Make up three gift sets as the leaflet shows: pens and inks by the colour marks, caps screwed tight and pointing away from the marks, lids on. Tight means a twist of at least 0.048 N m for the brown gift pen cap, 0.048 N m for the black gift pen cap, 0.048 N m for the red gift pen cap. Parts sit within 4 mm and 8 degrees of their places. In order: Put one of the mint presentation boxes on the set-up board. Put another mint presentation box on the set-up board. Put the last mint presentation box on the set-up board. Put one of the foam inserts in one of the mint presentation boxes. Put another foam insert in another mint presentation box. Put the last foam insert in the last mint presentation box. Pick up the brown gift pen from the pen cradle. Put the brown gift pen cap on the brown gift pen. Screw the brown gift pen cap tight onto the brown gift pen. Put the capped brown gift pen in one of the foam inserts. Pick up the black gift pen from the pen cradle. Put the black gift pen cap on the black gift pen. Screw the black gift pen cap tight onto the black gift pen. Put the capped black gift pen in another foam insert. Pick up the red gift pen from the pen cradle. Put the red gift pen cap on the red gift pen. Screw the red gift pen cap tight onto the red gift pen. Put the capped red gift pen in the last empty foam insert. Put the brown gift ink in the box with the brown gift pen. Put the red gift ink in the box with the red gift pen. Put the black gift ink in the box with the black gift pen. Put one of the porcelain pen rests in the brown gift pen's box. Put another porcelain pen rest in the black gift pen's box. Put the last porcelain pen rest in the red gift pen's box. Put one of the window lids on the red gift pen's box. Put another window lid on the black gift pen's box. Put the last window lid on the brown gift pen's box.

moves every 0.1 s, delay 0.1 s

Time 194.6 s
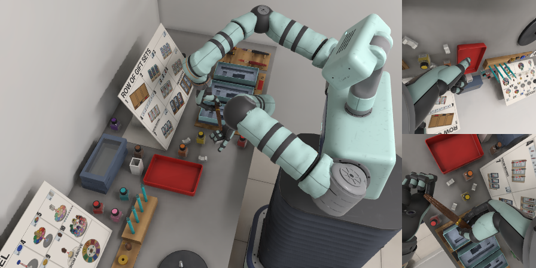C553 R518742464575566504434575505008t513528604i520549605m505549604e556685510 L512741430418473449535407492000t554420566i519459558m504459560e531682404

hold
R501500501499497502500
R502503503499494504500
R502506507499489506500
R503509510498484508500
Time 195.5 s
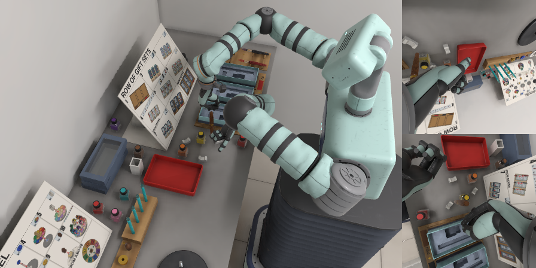C553 R518749471559578522426563478000t513538601i519543603m505544602e562693519 L512741430418473449535407492000t554420566i519459558m504459560e531682404

R503513513493480508500t500495502i500503501m500504502
R503512513493481507500t500493503i500503501m500504502
R503507508496488504500t500497501m500502501
R502501502t500499501m500500501
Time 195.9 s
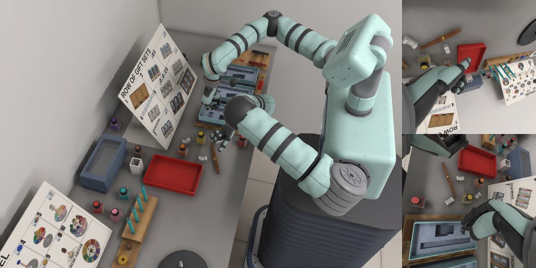C553 R519756477541586529430550450001t513533603i520546605m505547604e570702526 L512741430418473449535407492000t554420566i519459558m504459560e531682403

hold
hold
R501499499500500500500
hold
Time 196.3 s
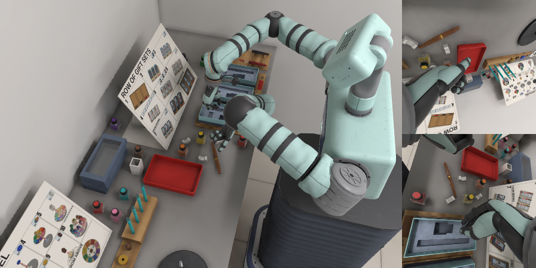C553 R519756478540587529431549447002t513532604i520547605m505547605e571702527 L512741429418474449535407492000t554420566i519459558m504459560e531682403

R501498499 L501494499
L501486499
L501474499
L501459498
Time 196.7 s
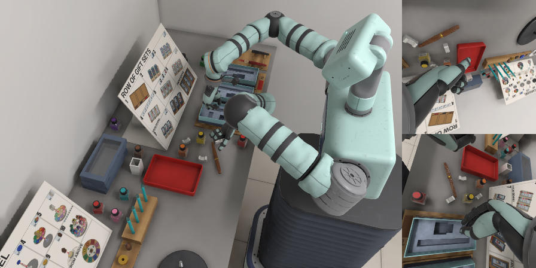C553 R519756478540587529431549447002t513532604i520547605m505547605e572702527 L512739430418473449535407492000t554420566i519459558m504459560e531680403

L501449498
L501446499
L501452499
L501466499
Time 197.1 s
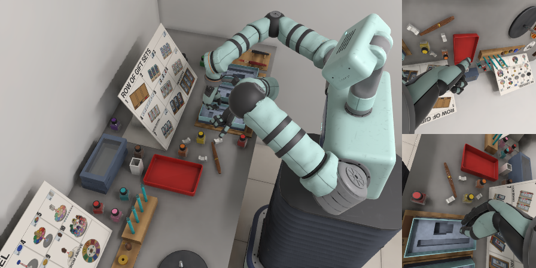C553 R519756478540587529431549447002t513532604i520547605m505547605e572702527 L512716430418474449535407491000t554420566i519459558m504459560e535660397

L501479499e507485496
hold
L501497499
hold
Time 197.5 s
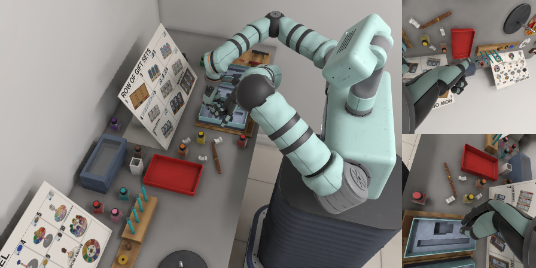C553 R519756478540587529431549447002t513532604i520547605m505547605e572702527 L512709429418474449535407492000t554420566i519459558m504459560e537656396

hold
Le495506499
Le490511497
Le486515495
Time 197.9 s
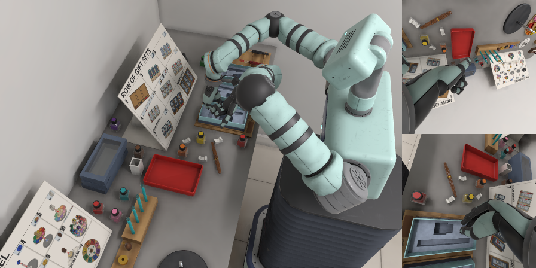C553 R519756478540587529431549447002t513532604i520547605m505547605e572703527 L512708430418474449535407492000t554420566i519459558m504459560e535657395

Le486516495
Le490514498
hold
hold
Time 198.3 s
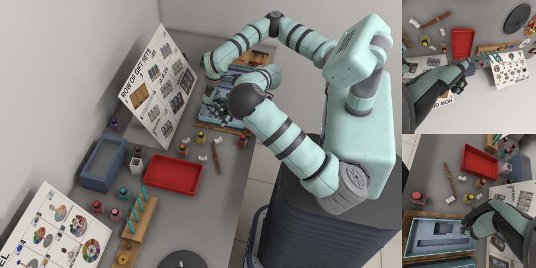C553 R519756478540587529431549447002t513532604i520547605m505547605e572702527 L512709430418474449535407492000t554420566i519459558m504459560e531662394

hold
B499503497
B494512489
B489524478
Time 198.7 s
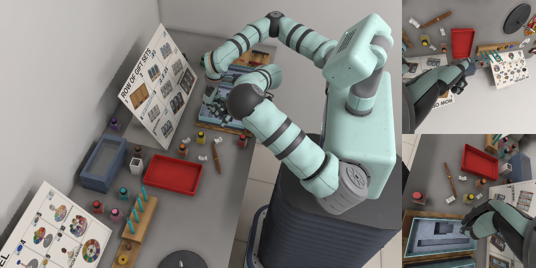C553 R519756478540587529431549447002t513532604i520547605m505547605e572702527 L512709430418473449535407492000t554420566i519459558m504459560e531662394

B484535468
B480545459
B477552453
B476555450
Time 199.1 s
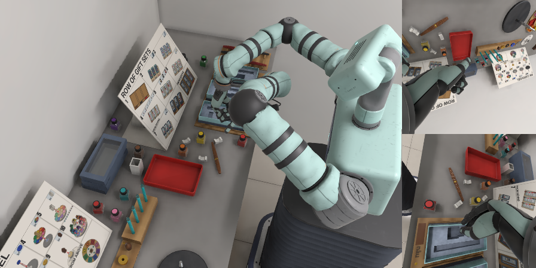C553 R531756469543587525426549455002t513532604i520547605m505547605e591702509 L518708422413473458534407488000t554420566i519459558m504459560e533661382

B476554449
B478551452
B480545458
B483536467
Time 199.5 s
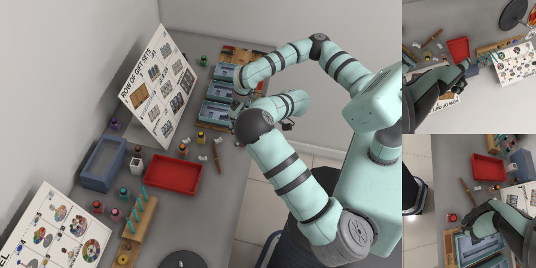C553 R545756457546587518420549467002t513532604i520547605m505547605e610703488 L525708411408473472532407483000t554420566i519459558m504459560e534662371

B488525478
B495512489
hold
hold
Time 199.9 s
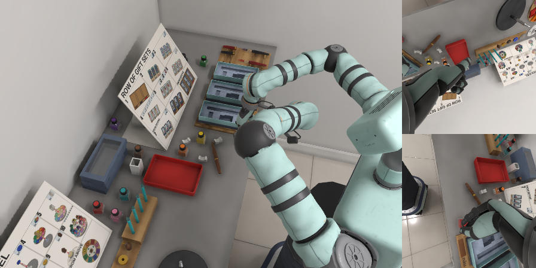C553 R549756450547587516418549471002t513532604i520547605m505547605e614703481 L527708406406474477531407480000t554420566i519459558m504459560e534662368

hold
hold
hold
hold
